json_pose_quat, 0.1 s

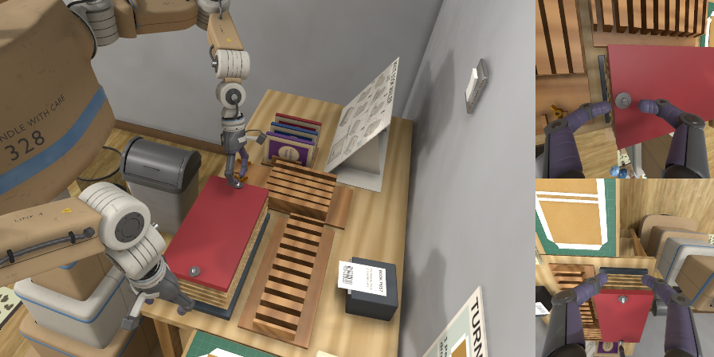R 414 -159 200, -1 16 -99, -100 -4 0, 49, tips 0 -33 146, 0 33 147. L 398 256 143, 23 -30 -92, 0 -95 31, 35, tips 0 26 130, 0 -26 130. Base. Camera 680 -473 914, -19 69 -69, 94 32 6
{"right": {"position": [0.414, -0.159, 0.200], "rotation": [0.056, -0.719, 0.690, 0.061], "gripper": 0.049, "thumb": [0.000, -0.033, 0.146], "index": [0.000, 0.033, 0.147]}, "left": {"position": [0.398, 0.256, 0.143], "rotation": [0.158, 0.981, 0.019, 0.114], "gripper": 0.035, "thumb": [0.000, 0.026, 0.130], "index": [0.000, -0.026, 0.130]}, "base": [0.000, 0.000, 0.000]}

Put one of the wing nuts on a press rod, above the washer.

{"right": {"position": [0.414, -0.159, 0.201], "gripper": 0.050, "thumb": [0.000, -0.034, 0.146]}, "left": {"position": [0.396, 0.261, 0.164], "rotation": [0.119, 0.991, 0.019, 0.062], "gripper": 0.036, "index": [0.000, -0.026, 0.131]}}
